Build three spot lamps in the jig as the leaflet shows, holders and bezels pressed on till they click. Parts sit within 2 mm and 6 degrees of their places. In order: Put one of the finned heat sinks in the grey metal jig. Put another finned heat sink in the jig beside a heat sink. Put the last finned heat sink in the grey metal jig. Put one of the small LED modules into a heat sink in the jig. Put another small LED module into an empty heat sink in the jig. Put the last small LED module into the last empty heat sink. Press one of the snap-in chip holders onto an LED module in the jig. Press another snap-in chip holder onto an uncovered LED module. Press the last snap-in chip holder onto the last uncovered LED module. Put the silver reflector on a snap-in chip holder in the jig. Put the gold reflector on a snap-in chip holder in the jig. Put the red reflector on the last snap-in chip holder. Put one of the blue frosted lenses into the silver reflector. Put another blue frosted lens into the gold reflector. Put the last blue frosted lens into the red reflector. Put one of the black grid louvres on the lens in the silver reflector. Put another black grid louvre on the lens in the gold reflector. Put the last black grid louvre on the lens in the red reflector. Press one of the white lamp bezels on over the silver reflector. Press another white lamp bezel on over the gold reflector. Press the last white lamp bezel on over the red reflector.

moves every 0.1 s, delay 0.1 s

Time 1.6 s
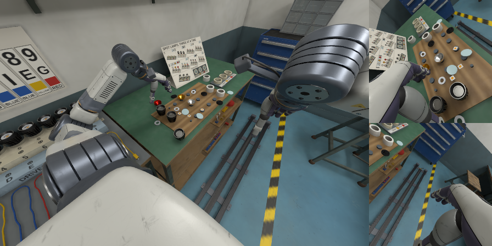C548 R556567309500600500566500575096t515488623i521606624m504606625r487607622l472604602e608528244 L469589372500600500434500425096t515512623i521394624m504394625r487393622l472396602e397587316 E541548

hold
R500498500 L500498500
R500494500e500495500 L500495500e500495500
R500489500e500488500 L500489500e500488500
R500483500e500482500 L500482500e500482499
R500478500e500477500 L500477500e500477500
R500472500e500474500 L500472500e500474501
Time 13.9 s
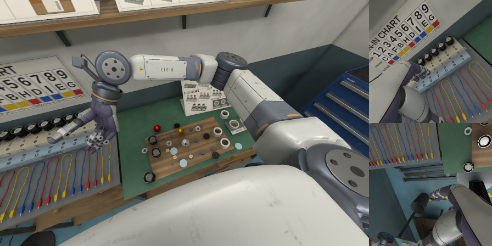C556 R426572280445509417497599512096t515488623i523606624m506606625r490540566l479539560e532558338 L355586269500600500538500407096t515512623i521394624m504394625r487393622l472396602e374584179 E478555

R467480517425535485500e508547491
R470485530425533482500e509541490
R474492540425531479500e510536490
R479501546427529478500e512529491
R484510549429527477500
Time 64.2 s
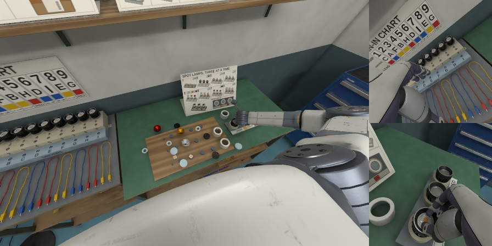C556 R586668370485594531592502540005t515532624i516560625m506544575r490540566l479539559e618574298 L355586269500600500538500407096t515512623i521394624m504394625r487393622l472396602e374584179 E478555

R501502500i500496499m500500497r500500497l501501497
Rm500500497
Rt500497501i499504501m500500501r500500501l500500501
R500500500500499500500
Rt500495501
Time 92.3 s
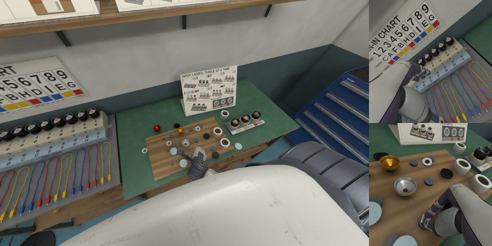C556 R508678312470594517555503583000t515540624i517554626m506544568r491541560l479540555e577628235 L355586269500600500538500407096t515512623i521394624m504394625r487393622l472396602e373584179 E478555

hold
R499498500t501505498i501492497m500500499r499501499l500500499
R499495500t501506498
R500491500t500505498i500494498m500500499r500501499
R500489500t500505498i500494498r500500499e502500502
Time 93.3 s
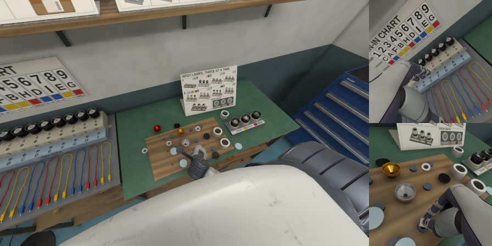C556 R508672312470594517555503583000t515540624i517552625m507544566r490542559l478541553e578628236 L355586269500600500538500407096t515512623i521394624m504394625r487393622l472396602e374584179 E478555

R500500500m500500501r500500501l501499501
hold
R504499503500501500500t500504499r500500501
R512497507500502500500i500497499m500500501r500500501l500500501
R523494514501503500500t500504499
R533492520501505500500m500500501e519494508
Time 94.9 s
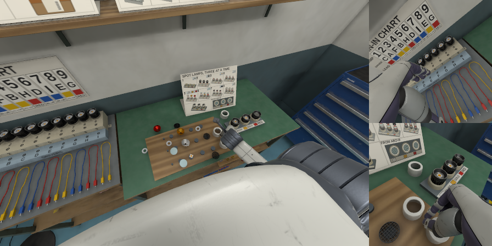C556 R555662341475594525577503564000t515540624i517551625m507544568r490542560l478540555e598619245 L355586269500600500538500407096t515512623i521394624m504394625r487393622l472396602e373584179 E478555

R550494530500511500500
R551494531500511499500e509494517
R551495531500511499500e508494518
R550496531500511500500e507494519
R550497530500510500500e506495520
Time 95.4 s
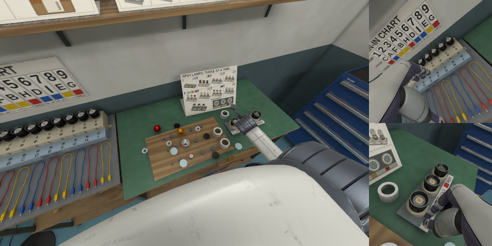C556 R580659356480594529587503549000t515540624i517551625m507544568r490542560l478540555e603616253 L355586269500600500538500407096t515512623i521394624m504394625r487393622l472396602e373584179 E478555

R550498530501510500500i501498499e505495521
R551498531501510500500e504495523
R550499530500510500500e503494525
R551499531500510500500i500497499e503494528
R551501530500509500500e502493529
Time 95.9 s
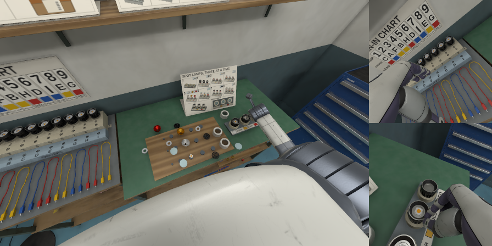C556 R604659371485594532594504534000t515540624i517552625m507544568r490542560l478540555e605613264 L355586269500600500538500407096t515512623i521394624m504394625r487393622l472396602e374584179 E478555

R549501529501508499500e501492529
R544501527500507499500
R537501522500506499500
R527500517500504500500
R517501510500503500500
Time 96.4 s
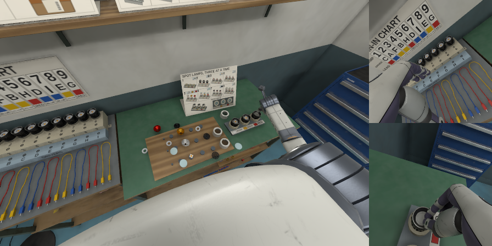C556 R625659384489594534597504523000t515540624i517552625m507544568r490542560l478540555e605609277 L355586269500600500538500407096t515512623i521394624m504394625r487393622l472396602e373584179 E478555

hold
R502500501
hold
hold
R491500494501498500500
R482499488500496500500t500500499i500500499m500500502r500499501l501500501
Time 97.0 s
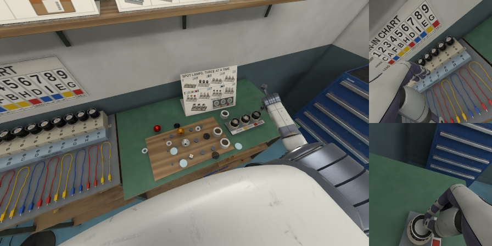C556 R628659386489593534598504521000t515540624i517552625m507544568r490542560l478540555e605608281 L355586269500600500538500407096t515512623i521394624m504394625r487393622l472396602e374584179 E478555

R469499479500494500500t500495500i499506500m500500504r500500502l501499503e504505475
R459498473500492499500t500492500i499510500m500500506r500500502l500498503e504506470
R451500468500490500500m500500502r500500502l500499503e503507466
R449499467500489500500m500500502r500500502e502506466
R448500466500488500500r500500502e501505467
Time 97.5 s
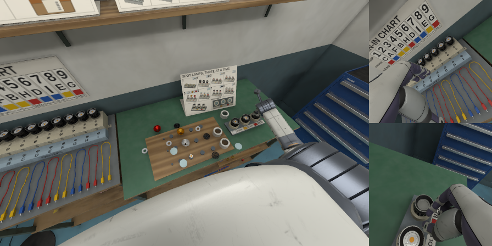C556 R613658376487593533595503531004t515533624i516560625m507544573r490541563l479539558e606611269 L355586269500600500538500407096t515512623i521394624m504394625r487393622l472396602e374584179 E478555

R448500466500487500500r500500502l500500501e500503469
R447501465499487500500e499503471
R447501466499486500500r500499501e499502473
R448503466499486500500r500499501e498501475
R448504466500486500500e497501476
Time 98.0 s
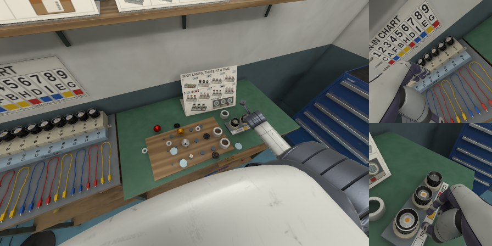C556 R586658358480594529586502552006t515532624i516562625m507544574r490541566l478539559e606613252 L355586269500600500538500407096t515512623i521394624m504394625r487393622l472396602e373584179 E478555

R448505466500486500500e496501478
R448506466500485501500e495502480
R447507466499485501500e494503482
R448508466499486500500e493504484
R448509466500486500500e491505486
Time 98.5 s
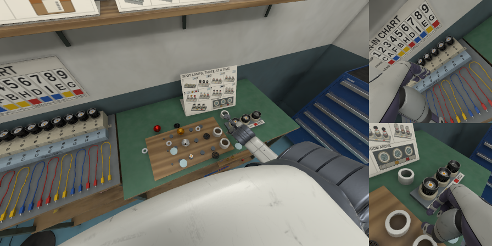C556 R561661341474594523571502570006t515532624i516562625m507544574r490540566l478539559e603614243 L355586269500600500538500407096t515512623i521394624m504394625r487393622l472396602e373584179 E478555

R448510466500486500500e489506486
R448511466500486500500e487508486
R448511467500487500500e484509488
R449512467500488500500e482509488
R449512467500489501500e480510488
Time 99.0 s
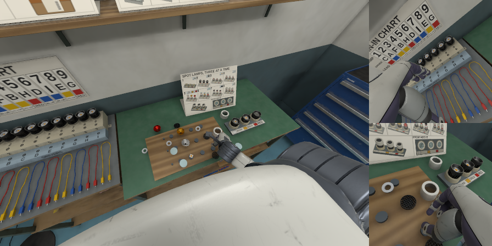C556 R536666325471594517554502584006t515532624i516562625m507544574r490540566l478539559e596618236 L355586269500600500538500407096t515512623i521394624m504394625r487393622l472396602e373584179 E478555

R452512469499489500500e480510489
R457511472499491500500e480510490
R466509478500493500500e483507492
R476507484500495501500e488505494
R487503491e494502497
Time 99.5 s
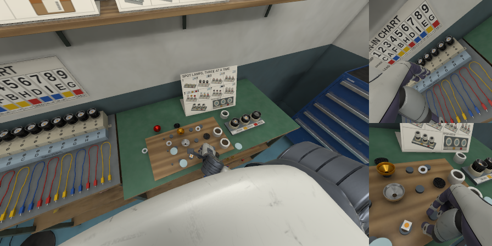C556 R517670312469594513542502591006t515532624i516562625m507544574r490540566l478539559e588622232 L355586269500600500538500407096t515512623i521394624m504394625r487393622l472396602e374584179 E478555

R495501497e498501500
hold
hold
hold
R495504505
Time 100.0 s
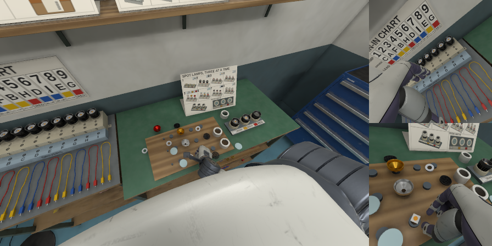C556 R513671310468594512540502592006t515532624i516562625m507544574r490540566l478539559e587622231 L355586269500600500538500407096t515512623i521394624m504394625r487393622l472396602e373584179 E478555

R490509509
R488515511
R491517509
R495514505
R498510502
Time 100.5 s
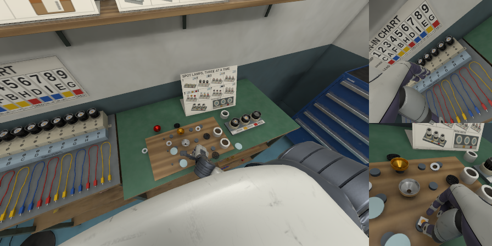C556 R509677313468594512540502592006t515532624i516562625m507544574r490540566l478539559e583625234 L355586268500600500538500407096t515512623i521394624m504394625r487393622l472396602e374584179 E478555

R500505500
hold
Rt500500501
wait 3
Rt500506500i500497501
hold
Rt500506500i500495500
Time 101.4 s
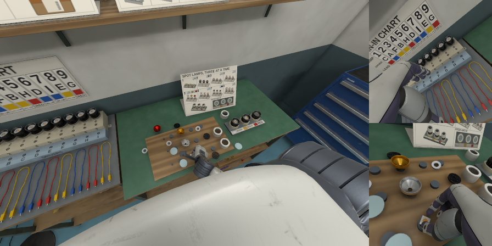C556 R509678314468594512540502592004t515533625i516561626m507544574r490540566l478539559e581626234 L355586269500600500538500407096t515512623i521394624m504394625r487393622l472396602e373584179 E478555

Rt500506500i501493500
Rt500502499i501497499
Rt500506497i501493497m500500499r500500499l501500499
Rt501508497i501492497m500500497r500500497l501500497
Rt501510497
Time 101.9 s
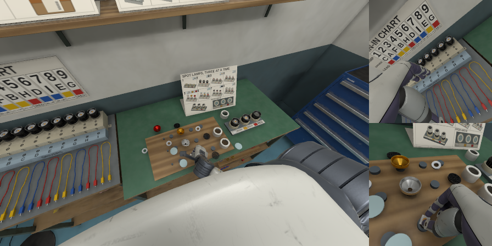C556 R509678314468594512540502592000t515537625i516557626m507544574r490540566l479539559e581626234 L355586269500600500538500407096t515512623i521394624m504394625r487393622l472396602e373584179 E478555

Rt501509498m500500497r500500497l501500497
Rm500500497r500500497l500500497
hold
R500501500m500500497r500501497l500501498
hold
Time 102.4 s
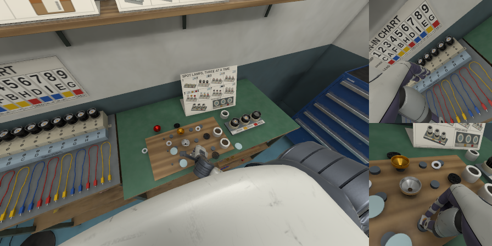C556 R509678314468594512540502592000t515537625i516557626m507544569r490540561l479539555e581626234 L355586269500600500538500407096t515512623i521394624m504394625r487393622l472396602e373584179 E478555

Rt502509497m500500497l500501499
Rr499501499l500501499
hold
hold
R500498500
R500495500
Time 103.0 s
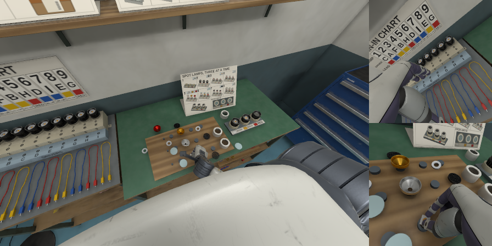C556 R509679314468594512540502592000t515537625i516557626m507544566r490541559l479541553e581626234 L355586269500600500538500407096t515512623i521394624m504394625r487393622l472396602e373584179 E478555

R500491500
R500488500
R500486500e502500503
R500487500e502500504
R499491500
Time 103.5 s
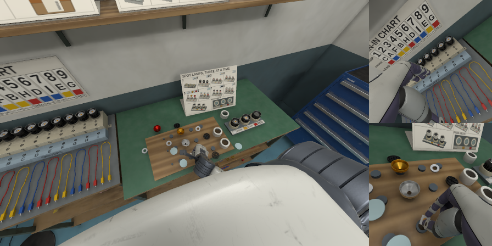C556 R509673314468594512540502592000t515537625i516557626m507544566r490541559l479541553e582626235 L355586269500600500538500407096t515512623i521394624m504394625r487393622l472396602e373584179 E478555

hold
hold
hold
R509498506500501500500
R519495512500503500500
R532492520500505500500
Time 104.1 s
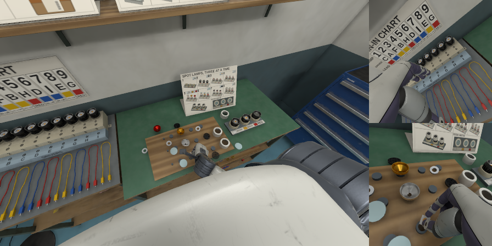C556 R511672315468594512541502591000t515537625i516557626m507544566r490541559l479541553e584625236 L355586269500600500538500407096t515512623i521394624m504394625r487393622l472396602e374584179 E478555

R541490524500507500500e522490510
R548488529500508500500e526488512
R552487531500510499500e526487513
R554487532500511499500e523488512
R554487532500511500500t503509497i501494498e521488511
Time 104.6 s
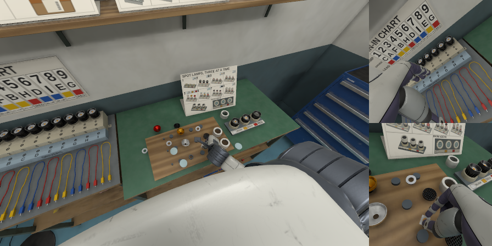C556 R529667326469594515550502586000t515537625i516557626m507544566r490541559l479541553e593621239 L355586269500600500538500407096t515512623i521394624m504394625r487393622l472396602e373584179 E478555

R553489532500511500500e519489511
R553489532500512500500e517490512
R553491532500512499500e515491513
R554491532500512499500e513491514
R553492532500512499500e511492514
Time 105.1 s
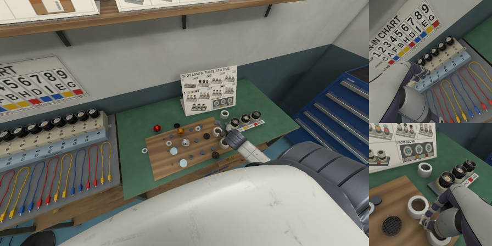C556 R555662341473594521566503575000t515537625i516557626m507544566r490541559l479541553e602616245 L355586269500600500538500407096t515512623i521394624m504394625r487393622l472396602e373584179 E478555

R554493532501513500500e509493516
R554495533501513500500e508495517
R554496532500512500500e506495519
R554496533500512499500e505495521
R554497532500512499500e504495523
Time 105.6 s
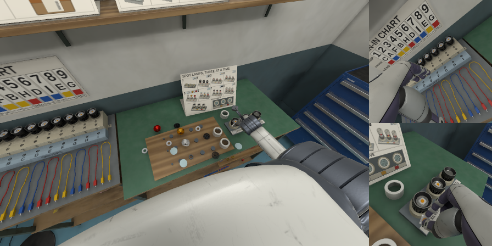C556 R580659357477594526579502561000t515537625i516557626m507544566r490541559l479541553e606612253 L355586269500600500538500407096t515512623i521394624m504394625r487393622l472396602e373584179 E478555

R553498532500512500500e503496525
R554499532500511500500e503495526
R554499532500511500500e502494528
R553500532500510499500e501494530
R550501531500509499500e499493531
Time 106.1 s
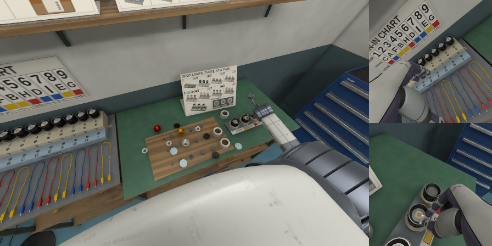C556 R606659373482594529589503545000t515537625i516557626m507544566r490541559l479541553e608610265 L355586269500600500538500407096t515512623i521394624m504394625r487393622l472396602e374584179 E478555

R546501528500508499500e499493530
R536501521501506499500e499493524
R526501515501505499500
R513500507
R505499503500501500500
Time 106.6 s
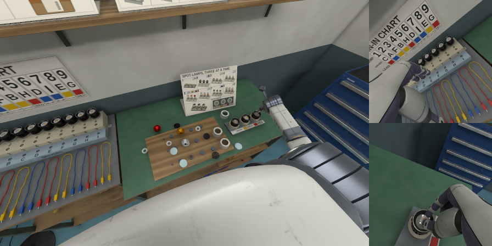C556 R627659385487594531594502533000t515537625i516557626m507544566r490541559l479541553e607606278 L355586269500600500538500407096t515512623i521394624m504394625r487393622l472396602e373584179 E478555

hold
hold
hold
R500509499
R500516499500501500500
R500522499
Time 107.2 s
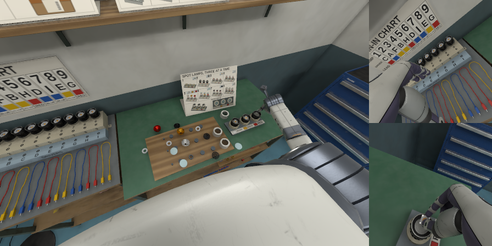C556 R628659386487594532594502533000t515537625i516557626m507544566r490541559l479541553e607606279 L355586269500600500538500407096t515512623i521394624m504394625r487393622l472396602e374584179 E478555

R499520500
R500517499
R500511500
hold
hold
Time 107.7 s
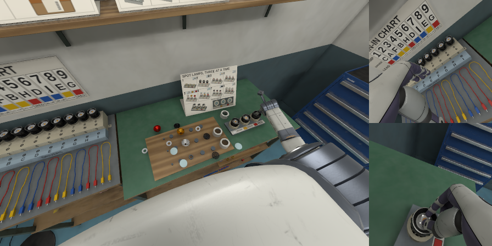C556 R628668385487594532595502532000t515537625i516557626m507544566r490541559l479541553e604609279 L355586269500600500538500407096t515512623i521394624m504394625r487393622l472396602e374584179 E478555

hold
hold
R499502499
hold
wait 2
R499501500t501505499i500497499
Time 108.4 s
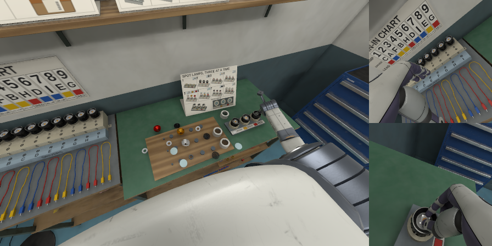C556 R628668385487594532595502532000t515537625i516557626m507544566r490541559l479541553e604609279 L355586269500600500538500407096t515512623i521394624m504394625r487393622l472396602e374584179 E478555

R499500500t500499500i500499500
Rt500498500i500502500
R500499500t500496500i500504500
R500498499t500495500i499505500
R500496500
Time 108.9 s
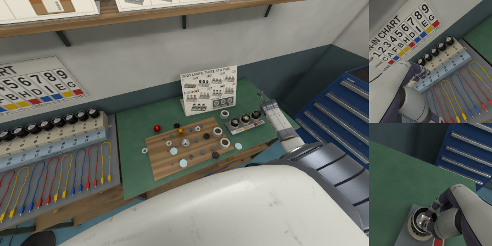C556 R627668385487594532595502532003t515534625i516560626m507544566r490541559l479541553e604609279 L355586269500600500538500407096t515512623i521394624m504394625r487393622l472396602e374584179 E478555

R500494500m500500501r500500501l500500501
R501492500i500501500
R501494500m500499503r500500503l501498503
Rt500501500i500499500m500498504r500500503l501498503
Rm500498504r500500503l501499503
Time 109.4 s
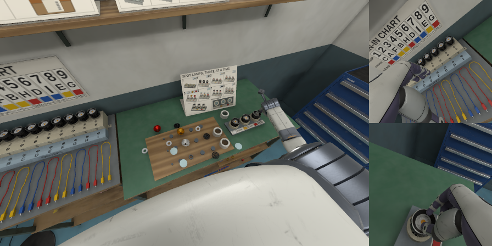C556 R627665385487594531595502532006t515531625i516562626m507543568r490541561l479539555e605609279 L355586269500600500538500407096t515512623i521394624m504394625r487393622l472396602e373584179 E478555

Rm500499503r500500502l500500502
Rm500500502r500500502l500500502
R498496499t500494499i500506499m500501502r500500502l500500502
R496488499
R488484496500498500500t500495500m499501502r500499501l500500501
R476487492499496499500i499502500r500499501
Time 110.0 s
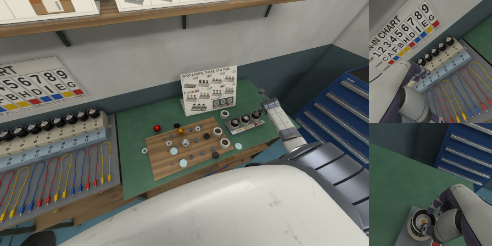C556 R626662385487594532595502532012t515527624i516566625m507543573r490541565l479539559e606608278 L355586269500600500538500407096t515512623i521394624m504394625r487393622l472396602e373584179 E478555

R462493487499493499500e503503484
R451496484499491499500m500501501e501505482
R446498482499490500500e500506481
R443499481499490500500e497507483
R443500481499489500500e496507485
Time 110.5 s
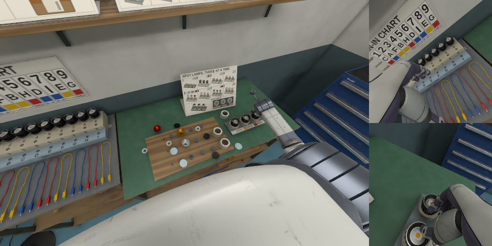C556 R609659379485594529591501542014t515526625i515568625m506543574r490540566l478539559e606610271 L355586269500600500538500407096t515512623i521394624m504394625r487393622l472396602e373584179 E478555

R442500481499488499500e495507487
R443501481499487499500e495507489
R443500481499487499500e494507492
R443501481499487500500e493508494
R443502481499487500500e491508496
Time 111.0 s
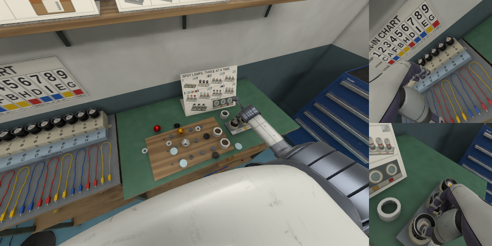C556 R582659370481595525581500559015t515526625i515568625m506544574r490540566l478539559e604613266 L355586269500600500538500407096t515512623i521394624m504394625r487393622l472396602e374584179 E478555

R443503482499486499500e490508498
R443503482499486499500e488509500
R443503482499486499500e487510501
R443504481499487500500e485511502
R443505481499486499500e483512503
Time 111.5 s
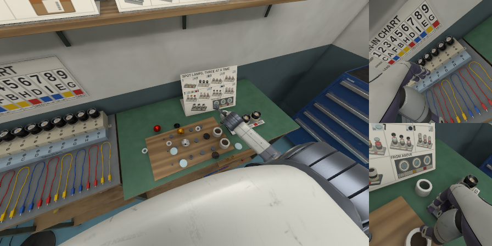C556 R552660359478596518564500577015t515526625i515568625m506544574r490540566l478539559e597619265 L355586269500600500538500407096t515512623i521394624m504394625r487393622l472396602e374584179 E478555

R443506481499486499500e481513504
R443506481499486499500e479513504
R443507481499487500500e477513505
R444508482499487500500e475512505
R444509482499487499500e473512505
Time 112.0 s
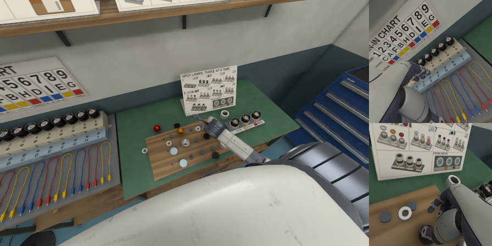C556 R525663350476596512546500589015t515526625i515568625m506544574r490540566l478539559e587625267 L355586269500600500538500407096t515512623i521394624m504394625r487393622l472396602e373584179 E478555

R443509482500488499500e471512505
R443509481500488499500
R444509481499489500500
R444510481499489500500
R446510482499490500500e467509504
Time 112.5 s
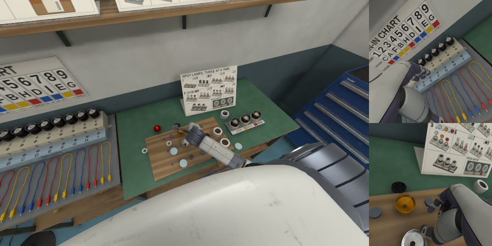C556 R500667342476597507529500596015t515526625i515568625m506544574r490540566l478539559e575630269 L355586269500600500538500407096t515512623i521394624m504394625r487393622l472396602e373584179 E478555

R450509484500491499500e469507505
R458507487500493500500e473505505
R468506489499495500500
R480504493499497500500
hold
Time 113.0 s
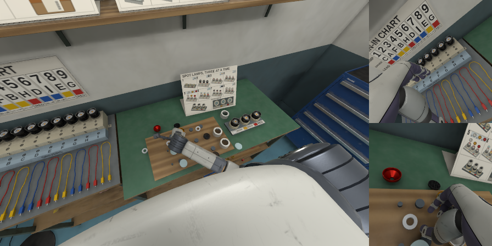C556 R478671334476597503516501599015t515526625i515568625m506544574r490540566l478539559e561633270 L355586269500600500538500407096t515512623i521394624m504394625r487393622l472396602e374584179 E478555

hold
hold
R494505502
R488511504e494498510
R487517505e495497515
